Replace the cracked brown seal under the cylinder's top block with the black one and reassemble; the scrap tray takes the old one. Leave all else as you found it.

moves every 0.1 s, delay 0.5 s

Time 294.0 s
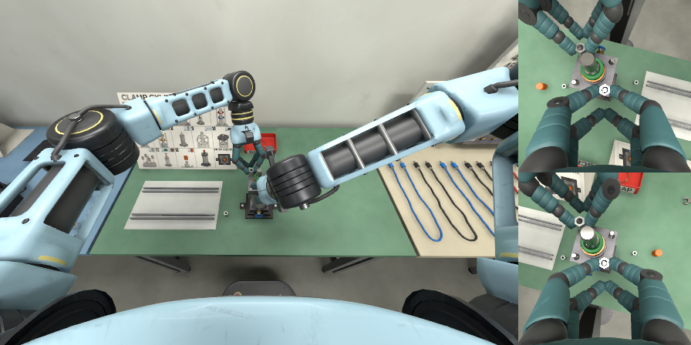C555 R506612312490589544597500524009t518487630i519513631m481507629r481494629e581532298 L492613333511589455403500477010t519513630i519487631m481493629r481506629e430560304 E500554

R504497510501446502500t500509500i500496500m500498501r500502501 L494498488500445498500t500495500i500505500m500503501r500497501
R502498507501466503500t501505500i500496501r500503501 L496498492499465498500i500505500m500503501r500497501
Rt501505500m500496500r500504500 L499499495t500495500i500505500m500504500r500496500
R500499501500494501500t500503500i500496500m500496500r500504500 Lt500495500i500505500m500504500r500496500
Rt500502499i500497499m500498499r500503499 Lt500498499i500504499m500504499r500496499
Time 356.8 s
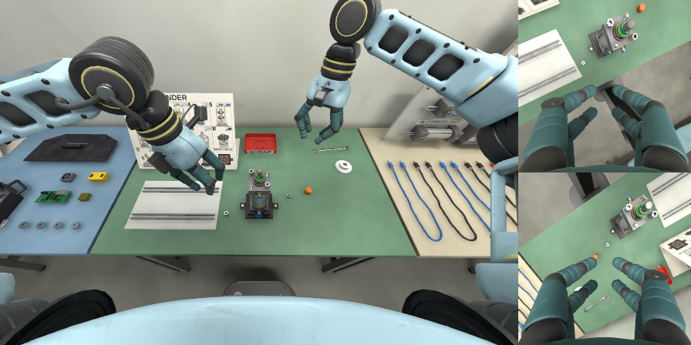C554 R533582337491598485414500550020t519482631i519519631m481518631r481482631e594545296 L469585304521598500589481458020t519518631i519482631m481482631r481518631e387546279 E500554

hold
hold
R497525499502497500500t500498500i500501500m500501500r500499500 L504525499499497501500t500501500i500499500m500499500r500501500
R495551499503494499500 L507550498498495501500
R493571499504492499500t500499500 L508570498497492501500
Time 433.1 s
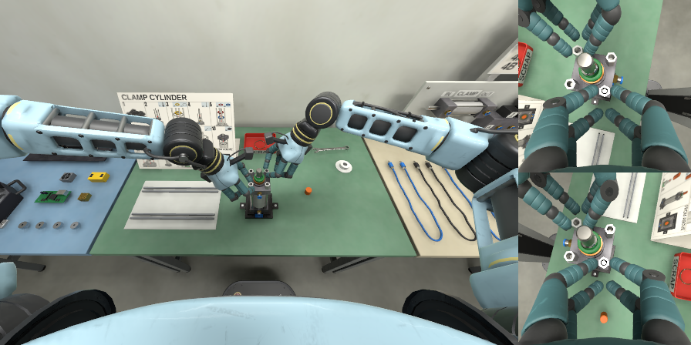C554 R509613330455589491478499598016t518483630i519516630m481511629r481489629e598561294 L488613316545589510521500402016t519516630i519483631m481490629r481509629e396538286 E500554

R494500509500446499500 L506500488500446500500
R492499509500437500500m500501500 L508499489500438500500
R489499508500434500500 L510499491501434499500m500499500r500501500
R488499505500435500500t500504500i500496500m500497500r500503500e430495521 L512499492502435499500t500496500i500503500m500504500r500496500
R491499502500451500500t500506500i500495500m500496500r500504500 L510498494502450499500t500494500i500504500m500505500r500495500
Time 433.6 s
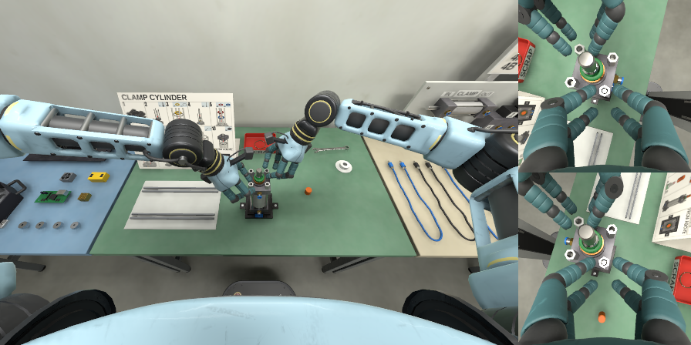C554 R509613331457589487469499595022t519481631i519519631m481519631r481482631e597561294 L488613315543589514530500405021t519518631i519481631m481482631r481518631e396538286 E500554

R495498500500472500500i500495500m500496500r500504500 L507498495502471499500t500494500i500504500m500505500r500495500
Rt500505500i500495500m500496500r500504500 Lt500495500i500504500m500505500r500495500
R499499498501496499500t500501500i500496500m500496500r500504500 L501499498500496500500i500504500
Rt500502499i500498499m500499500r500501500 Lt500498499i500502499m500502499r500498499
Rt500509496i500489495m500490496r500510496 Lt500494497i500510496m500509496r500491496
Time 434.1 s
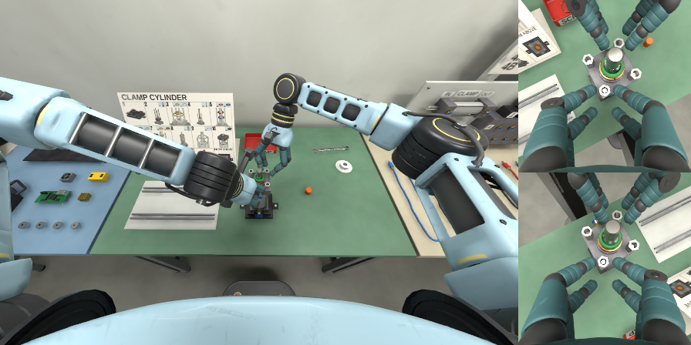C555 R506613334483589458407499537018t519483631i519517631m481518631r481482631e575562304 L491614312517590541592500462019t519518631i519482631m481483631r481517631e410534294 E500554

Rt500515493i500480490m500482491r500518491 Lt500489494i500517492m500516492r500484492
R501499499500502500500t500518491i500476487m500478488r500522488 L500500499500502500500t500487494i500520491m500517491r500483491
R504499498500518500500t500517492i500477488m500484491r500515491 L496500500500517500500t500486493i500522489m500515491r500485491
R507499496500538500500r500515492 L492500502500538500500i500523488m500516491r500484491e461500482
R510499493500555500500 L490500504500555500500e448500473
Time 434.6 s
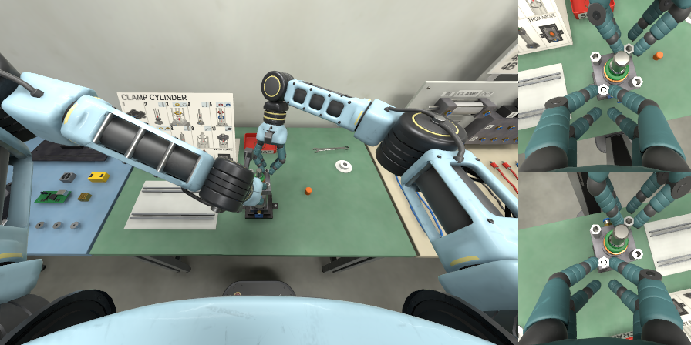C554 R505613334490589456402500521010t519486631i519513631m481513631r481487631e567561306 L492613312510589544598500478010t519512631i519485631m481489631r481511631e418534298 E500554

R510499491500564501500i500477488 L489500506500563500500
R509499489500567501500e564499472 L491499509500566499500
R507499488499566501500t500514494i500480490m500487493r500513493e556494471 L493499511501565499500t500488495i500520491m500514493r500486493
R504499489499549502500t500506498i500491497m500495498r500505498 L496499509501549498500t500495498i500509497m500506497r500494497
R502499494t500499500i500501500m500501500r500499500 L498499505501526498500t500501500i500499500m500499500r500501500
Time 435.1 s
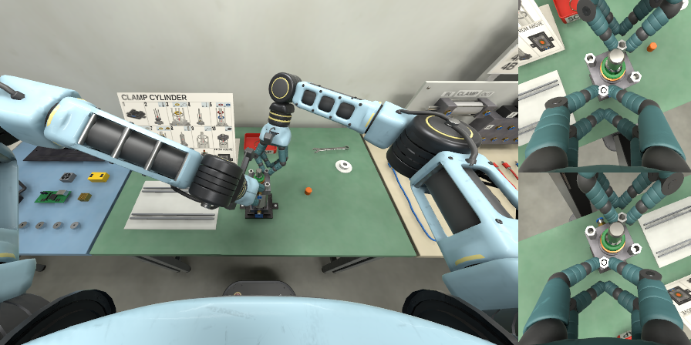C554 R506613333480590460410500544007t519488630i519511630m481505627r481495627e572562305 L491614312520589540589500455007t519510630i519487630m481495628r481505628e412534296 E500554

R499499500499494501500t500497500i500503500m500503500r500497500 L501499499500494499500t500503500i500497500m500497500r500503500e499500500
R497500506499465500500t500495500i500504500m500504500r500496500 L503500493500466500500t500504500i500496500m500496500r500504500e505497504
R494500508499446500500t500495500i500506500m500507501r500493501 L505500489500446500500t500506500i500494500m500492501r500508501e517497512
R492500509499437500500t500496500m500508502r500491502 L508499489501437500500i500496500m500491502r500509502e530498522
R489499507500435500500m500508502r500492502 L511498491502434499500t500504500i500499500m500492502r500508502e545497529
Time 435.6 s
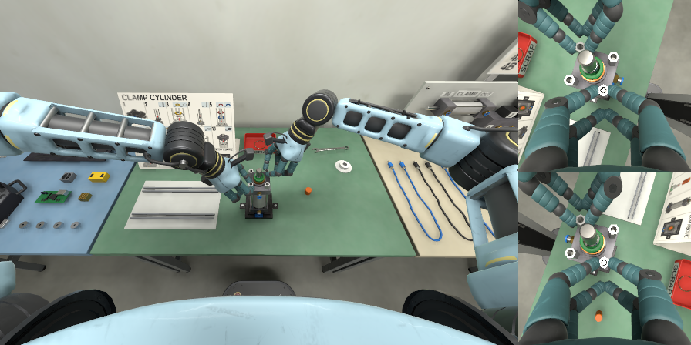C554 R509613331457589489473499596008t519487631i519512631m481506628r481494628e596561295 L488614316543589512526500404008t519510630i519486630m481494628r481506628e397536287 E500554

R488498505500435500500t500503500i500497500m500502502r500498502 L513498492502435499500t499498501i500502501m500499502r500501502e557497531
R491498502500451500500i500495500m500499502r500501502 L511498494502451499500i500509501
R495498500500471500500t500504500 L506498495502471499500i500504501m500503501r500497501
R498499498501488499500t500504500i500495500m500496500r500503500 Lt500495500i500505500m500504500r500496500
Rt500504500m500496500r500504500 L501499498t500498499i500503498m500502499r500498499
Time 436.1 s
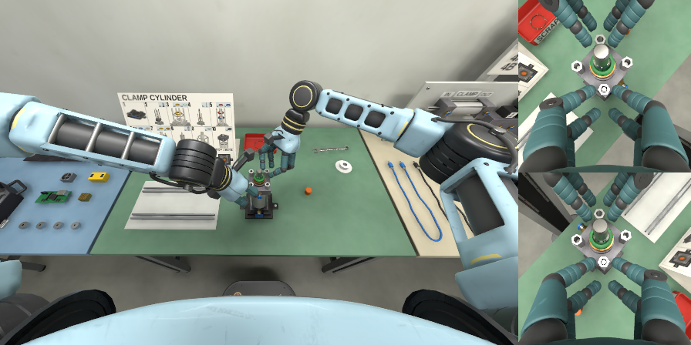C554 R508614333469589467427500568021t519481631i519518631m481514629r481486629e586562300 L490614313530590532573500432021t519518630i519480630m481485629r481515629e401536290 E500554

Rt500501500i500498499m500498499r500502499 Lt500494497i500511495m500509496r500491496
Rt500506497i500489495m500489495r500511495 Lt500490495i500519491m500517492r500483492
Rt500513494i500480490m500481490r500519490 Lt500486493i500525487m500521488r500479488
R501499499500502500500t500516493i500477488m500479489r500521489 L500499498500502500500m500516491r500484491
R504499498500518500500t500515493 L497499500500517500500t500487494r500484491
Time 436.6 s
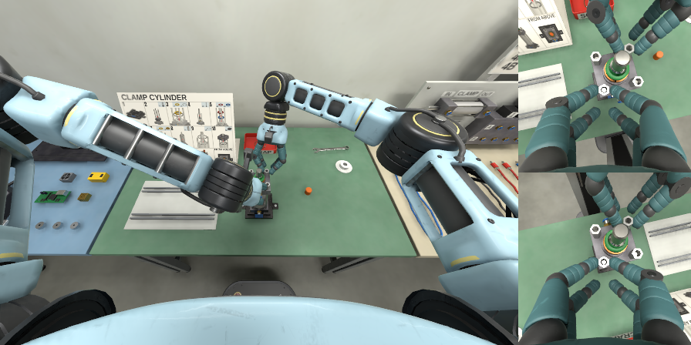C554 R505613334490589455402500521011t519486631i519513631m481513631r481486631e567561305 L492613312510589545598500478012t518513631i519485632m481487631r481513631e417535298 E500554

R508499496500538500500t500515493 L493499502500538501500
R511499493500555500500e558505484 L491499504500555501500
R511499491500563501500e564502478 L490499506500563500500i500524488
R510499489500567501500e563497473 L492499509500566499500
R508499487499566501500t500513495i500481491m500486493r500514493 L494499510501565499500t500489496i500521490m500513493r500487493
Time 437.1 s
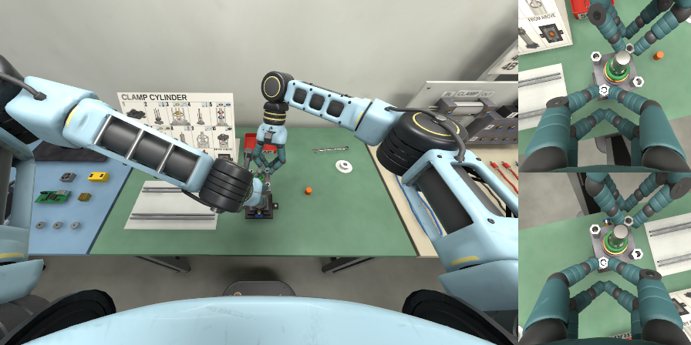C555 R505613334490589456402500521007t519487630i519510630m481505628r481494628e567561305 L492613312510589544598500478007t518511629i519488630m481495627r481505627e417535298 E500554

R505499489499550502500t500506498i500492497m500494497r500506497 L497499508501549498500t500496498i500509496m500506497r500494497
R502499493499527502500t500499500i500501500m500501500r500499500 L499499505501527498500t500501500i500499500m500499500r500501500
R499499500499493501500t500497500i500503500m500503500r500497500 L501499498501494499500t500503500i500497500m500497500r500503500
R497500505499465500500t500495500i500504500m500504500r500496500 L503499493500466501500t500504500i500496500m500496500r500504500
R494500508499446500500 L505500489500447501500
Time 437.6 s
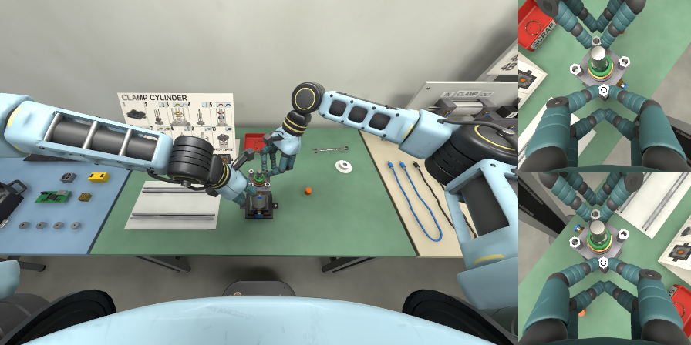C554 R508613332462590478447499585007t519487630i519510630m481505628r481494628e588562299 L489614314538590523552500415007t518511629i519487630m481495627r481505627e400536289 E500554

R492500509500437500500t500498500i500504500m500506501r500495501 L508500489500438500500t500501500
R490499507500434500500i500504500m500507502r500494502e433499526 L510499490502434499500t500501501i500498500m500495502r500505502
R489499505500435500500t500502501i500498501m500502503r500497503e430495521 L512498492502435499500t500501502i500503501m500496504r500504504
R491498502500451500500t500503501r500500502e446494513 L510497494502450499500t500499501i500504500m500498503r500502503
R494498500500471500500t500503500i500496500m500498501 L507498496502471499500t500497501i500505500m500501502r500499502
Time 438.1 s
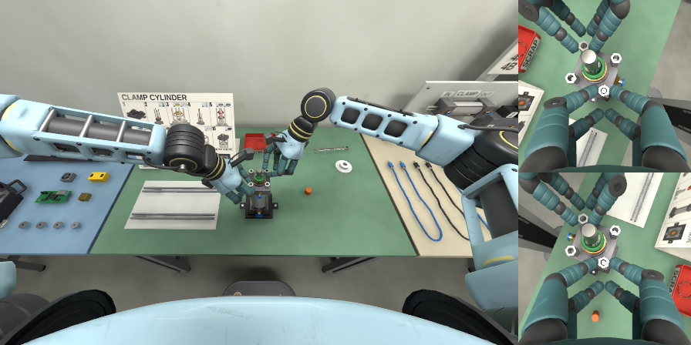C554 R509613331460589480456500590015t519483630i519514630m481509628r481491628e594561296 L489614315540590519544500410015t518515629i519484631m481491628r481509628e397537287 E500554

Rt500505500i500496500m500498500r500503500 L503499497t500496500i500505500m500502500r500498500
Rt500502499i500497499m500497499 Lt500499500i500503499m500502499r500498499
Rt500506498i500490496m500490496r500509497 L500500498500499500500t500496498i500510496m500509496r500491496
Rt500512495i500481491m500482491r500517492 Lt500490495i500519491m500517492r500483492
Rt500516493i500476487m500478488r500521488 Lt500486492i500525486m500521488r500479488
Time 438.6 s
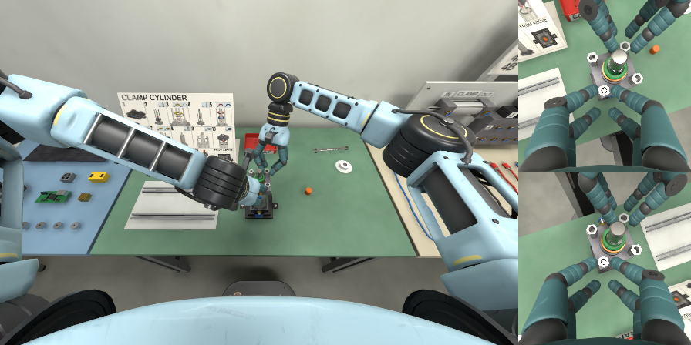C555 R505613334487589456404499527015t519484631i519515631m481513631r481486631e570562305 L492614312513589543596500472014t518515631i519485631m481487631r481513631e414534296 E500554

R501499499501502500500i500478488m500483490 L500499499500502500500t500487493i500524487m500517490r500483490
R504499497501518500500t500516493i500477488m500482490r500518490 L497499500500517500500t500487494i500525487m500518490r500482490
R508499496500538500500 L493499502500538500500e461500482
R510500493500555500500 L491499504500555500500e449500473
R511500491499563501500 L490499506500563500500
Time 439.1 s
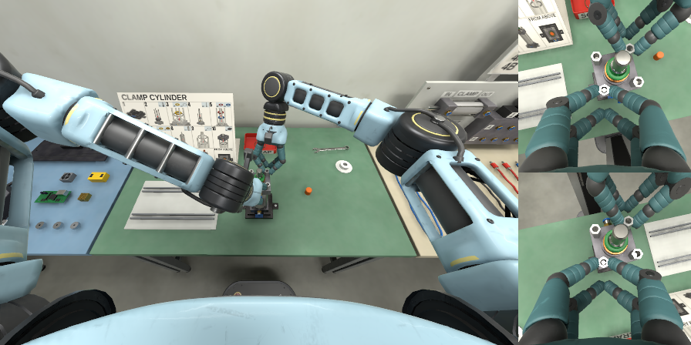C555 R505613334490589455402500521008t519487630i519510630m481505628r481494629e567561305 L492614312510589544598500478008t518511630i519487631m481494628r481506628e418534298 E500554

R510499488499566501500e561499474 L492499508500566500500
R508499487499566501500t500514494i500481490m500485492r500515492 L494499510501566499500t500489495i500521490m500515492r500485492
R505499489499550501500t500506498i500492497m500494497r500507497 L497499508501550498500t500495498i500509496m500506497r500493497
R502499493499527502500t500499500i500501500m500501500r500499500 L499499504501527498500t500501500i500499500m500499500r500501500
R499499500499493501500t500497500i500502500m500503500r500497500 L501499498501494499500t500503500i500498500m500497500r500503500e500500500
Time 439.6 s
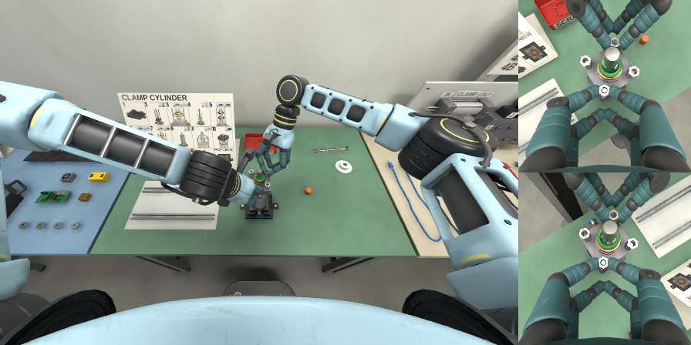C554 R507614333473590465420500559007t519487630i519510630m481504628r481494628e577562303 L490614313527590535580500440007t518511629i519488630m481495628r481505628e408534293 E500554

R497500505499465500500t500495500i500504500m500504500r500496500 L503499493501465501500t500505500i500496500m500496500r500505500e507497505
R494500508500446500500t500494500i500507500m500509501r500492501 L505500489501446501500
R492500508500437500500t500496500m500510502r500491501 L508499489501438500500t500501500
R489499507500434500500t500499500m500509502r500493501 L510498491502434499500m500497500r500503500
R488499505500435500500t500502501i500497501m500500502r500501502 L512498492502435499500t500501502i500503500m500498503r500502503e557497531
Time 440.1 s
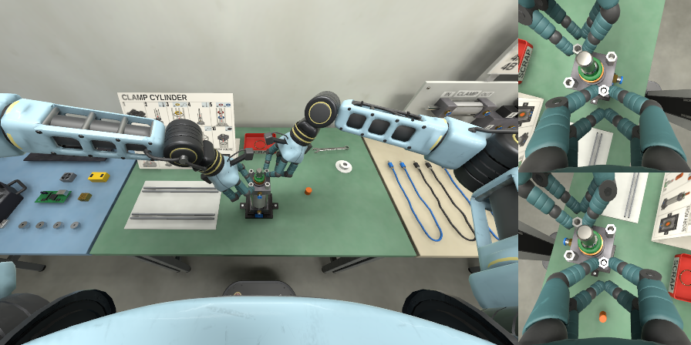C554 R509613330456589490477499597010t519486630i519512631m481506629r481492629e597561294 L489614316544589510524499403010t518512629i519486631m481493629r481507629e397537287 E500554

R491499503500451500500t500509500i500496500r500502501 L511498494502450499500t500499502i500504501m500499503r500501503
R495498500500471500500t500504500i500495500r500503500 L507498496502471499500t500498501i500504500r500499502
Rt500505500i500495500m500496500r500504500 Lt500496500i500505500
Rt500502499i500495498m500496498r500504498 L501499498t500498499i500505498m500504498r500496498
Rt500508497i500488495m500487495r500513495 Lt500493497i500513494m500512494r500488494
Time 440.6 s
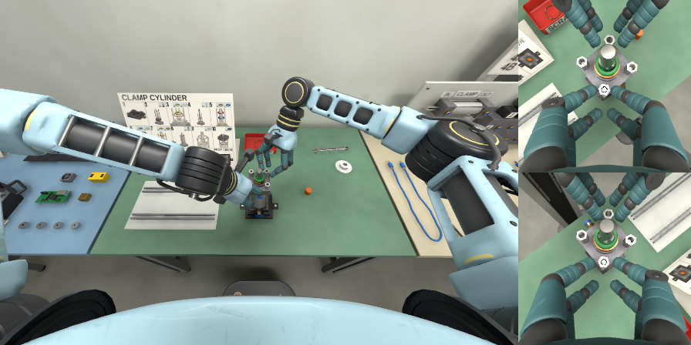C554 R507614333476589462415500553022t519480631i519519631m481517630r481483630e581563302 L490614313523590537584500446017t518515629i519482631m481489629r481512629e405536292 E500554

R500500499t500514494i500480490m500480490r500520491 Lt500488494i500522489m500520489r500480490
Rt500516492i500478488m500479488r500520489 Lt500486494i500525487m500521489r500480489
R501499499501502500500t500517493i500478489m500482490r500518491 L500499498500502500500t500486494
R504499497501517500500t500516493e517499498 L497499500500517500500t500487494r500482490
R507499496500538500500e539500492 L493499502500538500500
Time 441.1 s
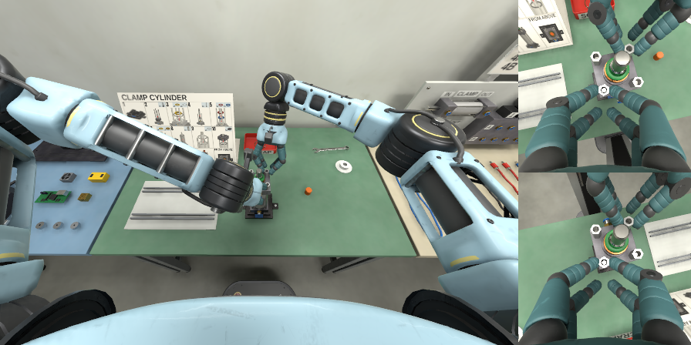C554 R505613334490589455402499521010t519486631i519513631m481511630r481489630e567562305 L492614312510589545598500478010t518513630i519486631m481490630r481510630e417535298 E500554

R510500493500555500500i500478488r500517490e558500484 L490499504500555500500
R510500491499564500500 L490499506500563500500
R509500489499567501500 L491499508500566500500
R507500487499566501500t500514494i500481491m500485492r500514492 L493499510501565499500t500489495i500521489m500516491r500484491
R505499489499549502500t500506498i500492497m500493497r500506497 L496499508501549498500t500496498i500509496m500507497r500493497
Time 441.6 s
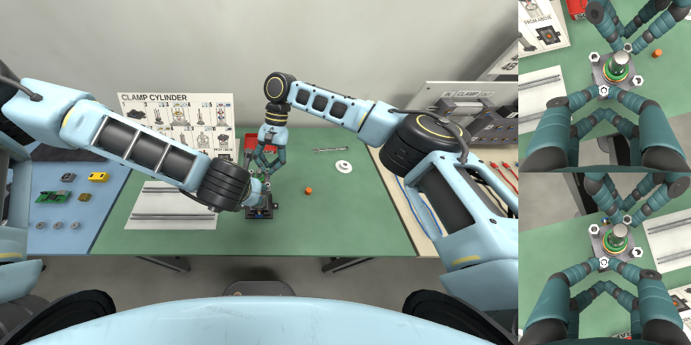C555 R505613334488589457403499526007t519488630i519511630m481505628r481495628e568562305 L492614312512589544597500474007t518511629i519487631m481495629r481505628e416536297 E500554

Rt500499500i500501500m500501500r500499500 L498499505501528498500t500501500i500499500m500499500r500501500
R500499497499511501500t500497500i500503500m500503500r500497500 Lt500503500i500498500m500497500r500503500
Rt500495500i500504500m500505500r500496500 Lt500504500i500496500m500496500r500504500
Rt500494500i500506500m500508501r500491501 Lt500507501i500494500m500491501r500508501
Rm500509502r500491502 Lt500506501i500496500m500490501r500509501
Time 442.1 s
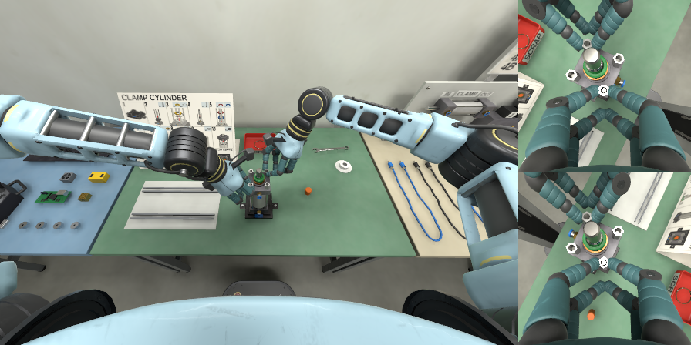C554 R509614331459590485463499593007t519488630i519511630m481506629r481495628e592561297 L488614315541590516537499407007t518510629i519487631m481495629r481506628e397537287 E500554

Rt500498501m500508502r500492502 Lt500503501m500492501r500508501
Rr500495501 Lm500495501r500505501
R500500500500492500500 L501500497500493500500m500497501r500503501
R498500504500473500500r500498501 L502500494500475501500r500502501
R496500507500454500500m500501500 L504500491500457501500t500501500
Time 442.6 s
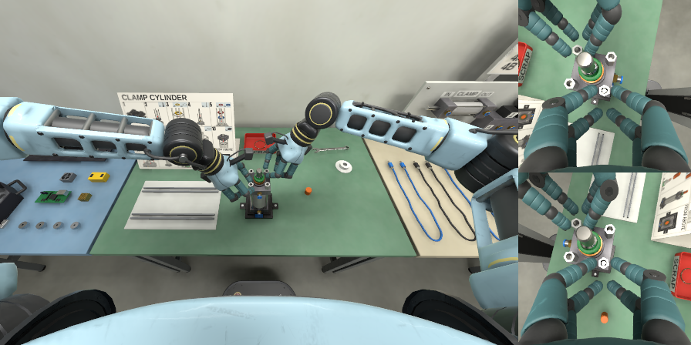C554 R509613330455589491479500598019t519481630i519517631m481512629r481488629e598561294 L488614316545589509521500402019t518517630i519482631m481488630r481512629e396539286 E500554

R493500509500442500500m500501500e448502527 L506499489501445500500
R491499508500438500500e439498527 L508499490501440499500
R489499506500436500500e432495524 L510498491501439499500
R490498504501444500500t500506500i500496501m500495500r500506500 L510498493501446499500t500496500i500504500m500505500r500495500
R493498501501462500500 L508498494501464499500
